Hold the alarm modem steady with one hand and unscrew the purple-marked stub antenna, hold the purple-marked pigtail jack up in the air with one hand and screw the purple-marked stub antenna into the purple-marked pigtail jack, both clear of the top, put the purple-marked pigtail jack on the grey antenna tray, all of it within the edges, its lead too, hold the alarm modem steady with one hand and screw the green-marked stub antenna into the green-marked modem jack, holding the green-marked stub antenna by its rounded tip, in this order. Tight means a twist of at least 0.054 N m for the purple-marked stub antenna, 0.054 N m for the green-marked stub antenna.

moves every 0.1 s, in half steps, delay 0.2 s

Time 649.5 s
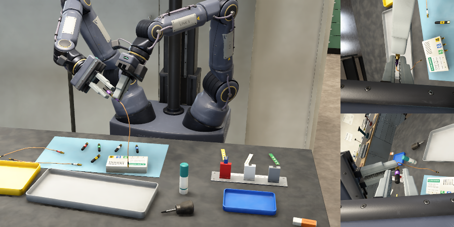C523 R459644626569534436441578479023e418598738 L464646621458578454536561571007e549592698

hold
R490494513
R479486524
R466480535
R461478541 L500498500498502499500
R472484531 L496498495493512492500
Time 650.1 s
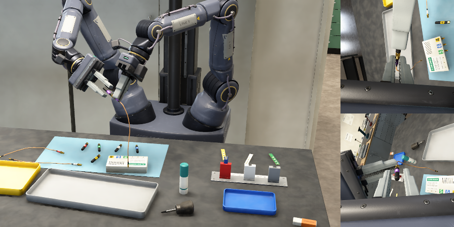C523 R455642630569534436441578479023e420597743 L464646621458578454536561571007e549592698

R489492514 L493498490487526488500
R498498503 L488498483482542481500
L483498480475552476500
L481500478470558473500
L481498478470558473500
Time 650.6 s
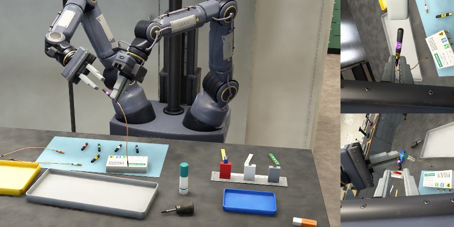C523 R450639635569534436441578479023e423596746 L461646618456578456557562554007e547594693

L480498477470558473500
L481498476469560474500
L481498476468560473500
L481498476466558475500
L480498477468558476500
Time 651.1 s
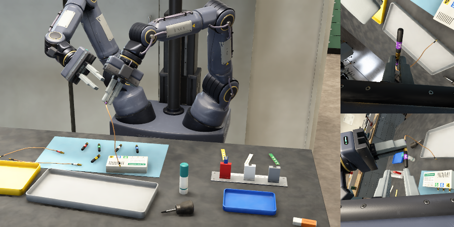C523 R450640635569534436441578479023e423596746 L456646612453578459586551497007e545599684

L481498478468558476500
L482498477465558476500
L481498478465558476500
L480498477467556478500
R503500502499498502494 L481498476465558476500
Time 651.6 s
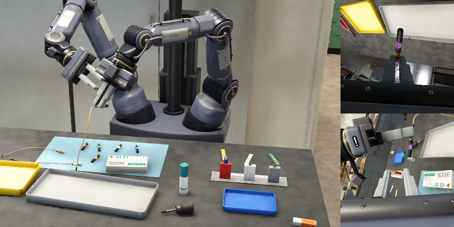C523 R450640635569534436441578479023e423596746 L450646605449577462577522441007e542604675

R502510504495490516500 L482498477464558478500
R503522510489480534500 L481498476464558478500
R502538514479462557500 L480498477463558479500
R501554518472446574500e478512479 L480498477463558479500
R499560522471432578500 L482498477463556479500
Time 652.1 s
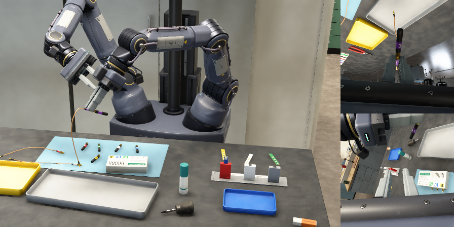C523 R450643636569543441432566468017e421596744 L444646598446577465536484408007e536612667

R498560523473426575500 L483504480466552482500
R500560523475420569500 L488518483475542484500
R498560523479414564500 L497536488486530485500
R495558524482406557500 L512550491498516486500
R496556522487402550500 L530558490508506486500
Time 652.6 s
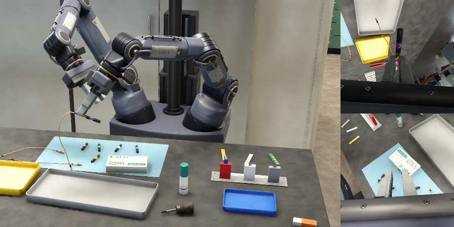C523 R449659641558576470450504414017e416600734 L440649593444577469488456411007e530621661

R496556525490398543500 L551560489514502485500
R496554525496398535500e483534430 L564556485515500484500
R496554525501394528500e484540425 L571556486515498484500
R493554522506392522500 L569562485513498482500
R493552522513392512500 L564572485513500482500
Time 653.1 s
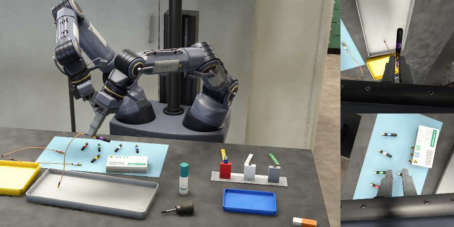C523 R448675647534594506542491409017e411608717 L451665589454586479478466408007e533626656

R494552525520390507500 L558578486513500482500
R493562522524394501500e504560415 L550584490513498482500
R494568521528406496500e503564420 L543584493512498487500
R495562516525428494500e504556435 L534586495513500490500
R500542510516456495500 L524582495510500493500
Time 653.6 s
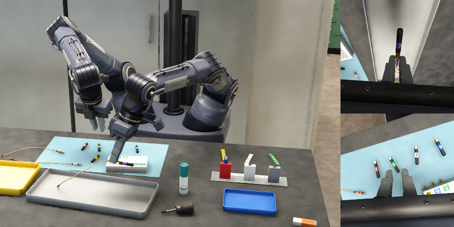C523 R445691652503591541599503485017e411622696 L466685585468594490475482405007e535634650

R500524507508478496500 L514572501508500496500
L507552500506500499500
L503530502503500500500
L503518502
hold
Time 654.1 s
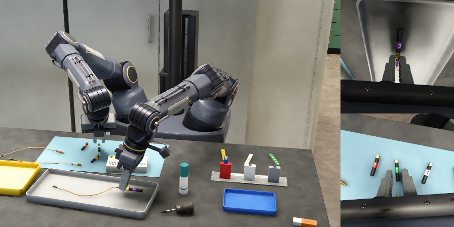C523 R445699654493587550599500514017e412626691 L470704584472596498474491404007e534642647

hold
hold
hold
hold
hold
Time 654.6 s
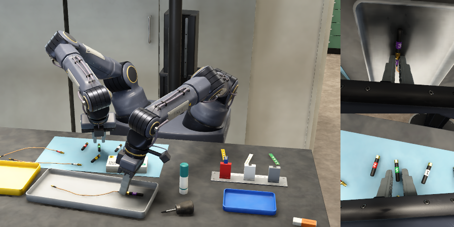C523 R445699654493587550599500514017e412626691 L470706584473596498475491404007e535642647

R499500502 L500498503
hold
L500498503
hold
hold
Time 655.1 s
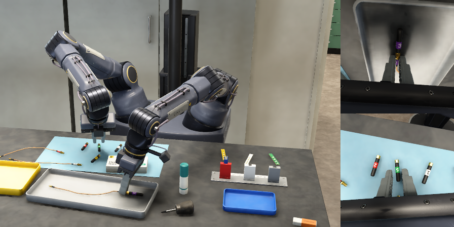C523 R444699654493587549599500514017e412627691 L470706584473596498475491404007e535642647

hold
hold
hold
hold
hold
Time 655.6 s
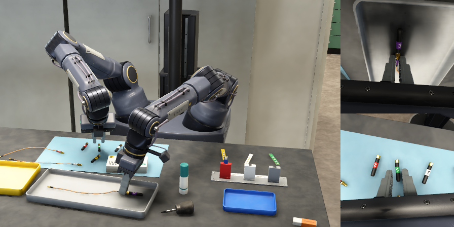C523 R444699654493587550599500514017e412627691 L470706584473596498475491404007e535642647

R502504501 L500498503500500500510
R502512501 L500498503500500500509
R502524501
R500532500499500502500
R500528500
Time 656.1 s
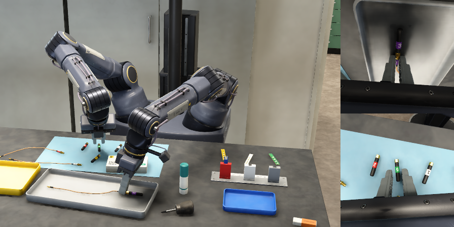C523 R445701654493587550599500514017e412628690 L470705584473596498475491404011e534642647

R502518501
R502508501
hold
hold
hold
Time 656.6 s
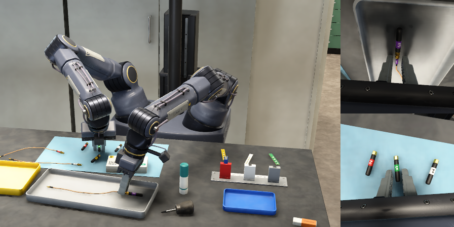C523 R444706654493587549599500514017e412629689 L470705584473596498475491404016e534642647

R502498501500500500483
hold
hold
hold
hold
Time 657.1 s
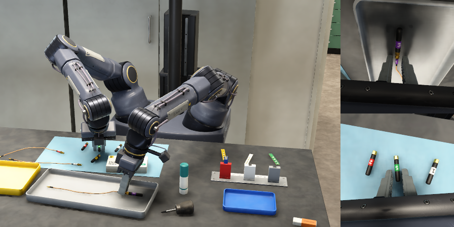C523 R445706654493587549599500514008e412629689 L470705584473596498475491404016e534642647

hold
hold
hold
R500468503 L509474502
R503438502500498497500 L515450504500498500540
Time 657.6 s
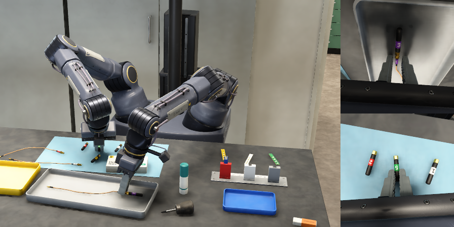C523 R445706654493587549599500514008e412629689 L470705584473596498475491404016e534642647

R515424504499486484500e497482518 L523430510503488502540e517476508
R528426503501472466500 L522430517509474502540e523472510
R542424504498452443500 L521450526518446503540e530462513
R555420504491438426500 L512476537527420508540e535456517
R561418506483432420500 L510494543533404510540
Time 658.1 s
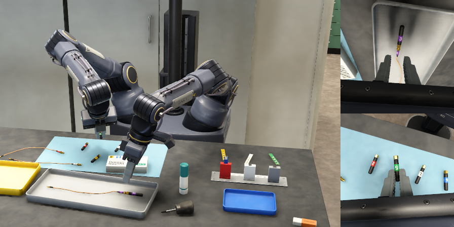C523 R448690654501587549595483528008e410625694 L474692586472596498488495401037e540634649

R564414505477430418500 L511494546536398509529
R564414505470430420500e472528504 L511492546538396509500
R562416504463434422500e474534498 L511494546538398509500
R563412503455434421500e475536496 L509494547541396509500
R562414504448438426500e480536493 L509492544541400509500
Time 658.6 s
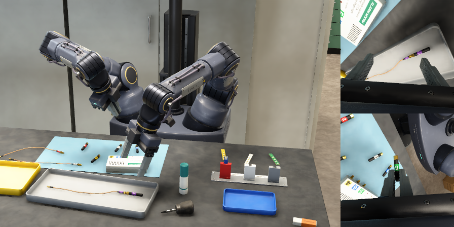C523 R464668655536584542529447580008e403630697 L477690597465594499569525432088e549621656

R562414504441442428500e484540488 L509492544544402508500
R560414503437446430500e489542482 L511494546546402509500
R560414503432448434500e493542480 L511494546547400508500
R555420504432456441500e498540476 L511494546548402506500
R543436503444468455500 L509494547552402507500
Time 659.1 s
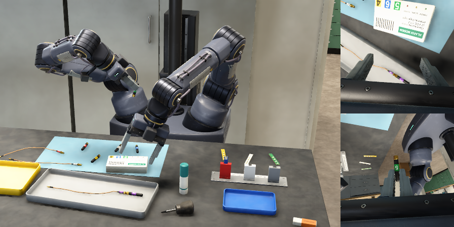C523 R480645655567568530458501591008e399640694 L479688608458591500588541526088e553610666

R527460500463482472500 L509496544550406507500
R514480501482492487500 L509506542548408506500
R506494502 L509518542546416505500
L507524530535440504500
R500500503500500500500 L505524516523462502500
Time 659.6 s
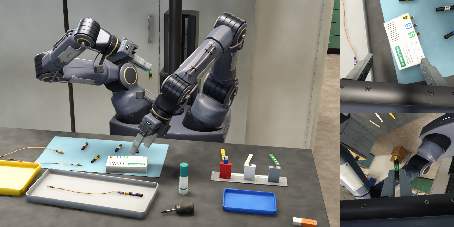C523 R488633655580556523447546572008e399644691 L481689620452588501528514595088e554603675

L501512508512482501500
L502504504
hold
hold
L500506503
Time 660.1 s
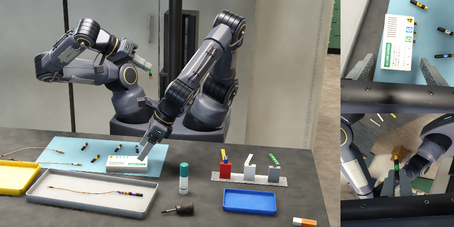C523 R488633655580556523448546572008e399645691 L482693623450587502503499600088e554603675

L500514503
L502528501
L502536501497500500500
L502542501
L502542501
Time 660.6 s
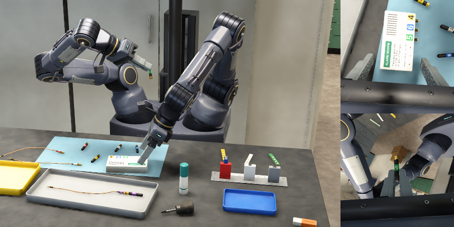C523 R488633655580556523448546572008e399644691 L482698623450587502504500600088e553604673

L502530501
L502518501
L502508501
hold
hold
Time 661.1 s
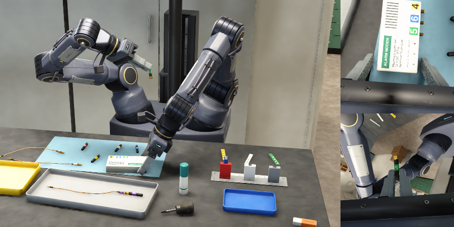C523 R488633655580556523448546572008e399644691 L482706623450587501504501600088e552607670

L500498503500502500460
L500498503500502500460
L502498501500500500460
L502498501500500500460
L502498501499500502460
L502498501499500502490
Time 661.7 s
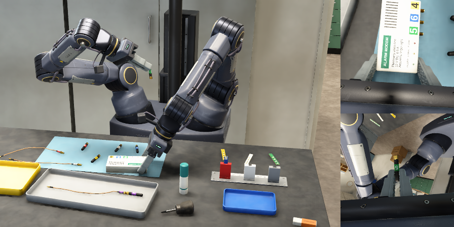C523 R488633655580556523447546572008e399644691 L482706623450587502504500600070e552607669

L500498503500500500490
L500500503500500500490
hold
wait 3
L502470501
L502442504500498503500
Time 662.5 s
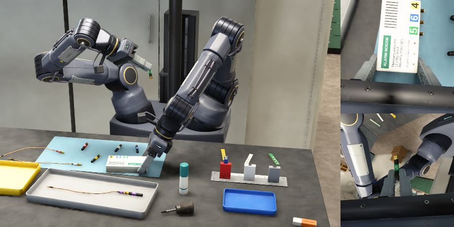C523 R488633655580556523447546572008e399644691 L482706623450587502504500600070e552607669

L506428512504488511500
L511432526513478520500
L519434542525464534500
L523438555533454545500
L530434563543452553500
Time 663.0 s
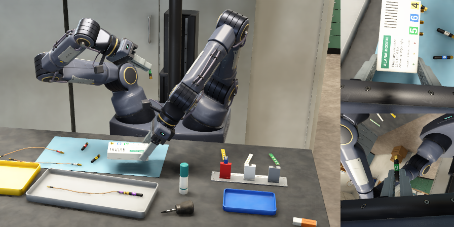C523 R488633655580556523448546572008e399645691 L484691626441581501493494600070e562601679

L533432565549454555500
L532432564552460554500
R502500501 L533432565555464557500
R501506498 L533432562556472555500
R504512495 L531436558555478554500
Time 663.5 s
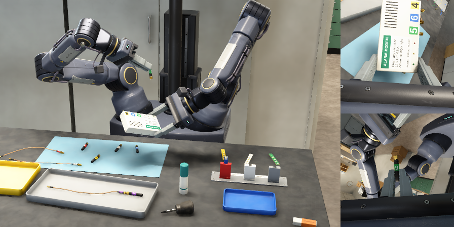C523 R488633655580556523448546572008e399645691 L492675643411546497469445577070e580597695

R502514494 L523450542543488540500
R502514494 L514468528528494526500
R502508497 L506484515
L502494507502500504500
hold
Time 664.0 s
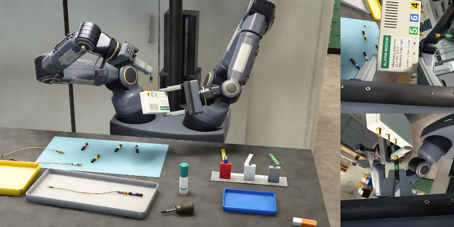C523 R489636653580556523447546572008e399646690 L498662654401514494485412546070e583596703

hold
hold
hold
L500500503
hold
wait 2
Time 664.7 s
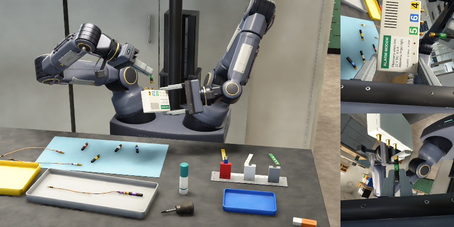C523 R489637653580556523447546572008e399646690 L498662654401513494485412546070e583596702

R502504501
R501510498
R504514495
R504514495498500499500
R502510497
R501508498
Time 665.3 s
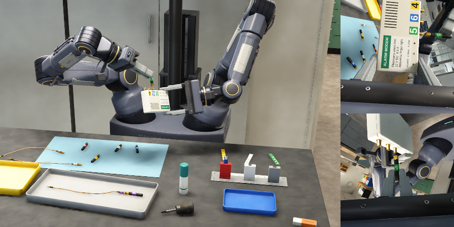C523 R489639652580555523448546572008e399648689 L498662654401513494485412546070e583596702

R501506498
R501504498
L500498500
L500498503500500503500
L500498503
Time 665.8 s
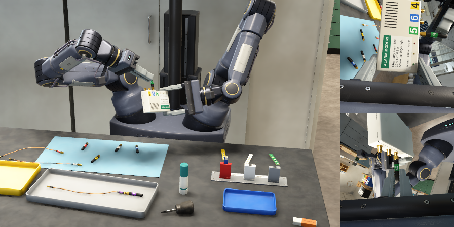C523 R490641651580555523448546572008e399649689 L498662654401514494485412546070e583596703

R500500503
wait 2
R500500503503520490500
R500500503506542479500
R498498506508550473500e435530569
R499498504509548474500
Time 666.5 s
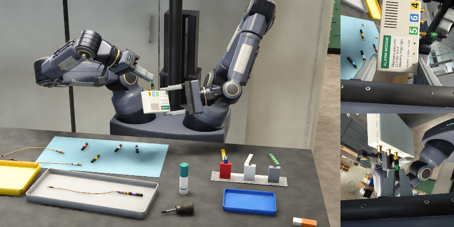C523 R490641651585551515458547577008e393651695 L498663654401514494485412545070e583596702

R500498503509548474500
R500498503508550476500
R501498506508550476500
R499496504509548474500
R499494504509550474500
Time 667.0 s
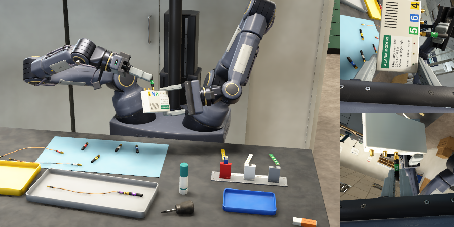C523 R490641652593529476508545589008e380653716 L498662654401513495486412546070e583596702

R499494504508546476500
R501494506505528486500
R500496503502510494500
L502500497
hold
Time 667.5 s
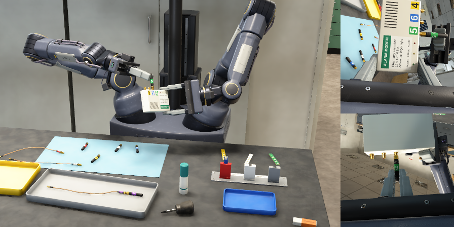C523 R490640652583515446547535581008e381638733 L498662655401513495487412546070e583596702

R500498503
hold
hold
hold
R500498503500500500500
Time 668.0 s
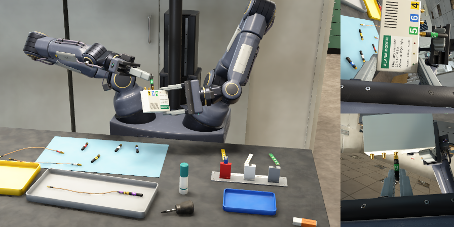C523 R489641652583514446547534581008e381638733 L498662654401513495486412546070e583596702

hold
hold
hold
R500498503500500500514
hold
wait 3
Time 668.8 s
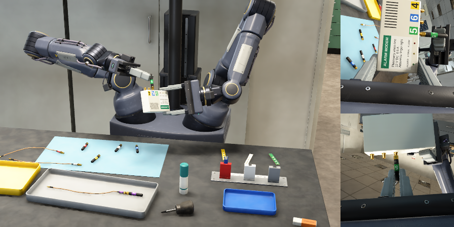C523 R489641652582514445548534581016e381638734 L498662654401513494486412546070e583596702

R502496501502500507500
R500494503506502512500
R502494504513508522500
R500498503519514534500
R503498502525518544500
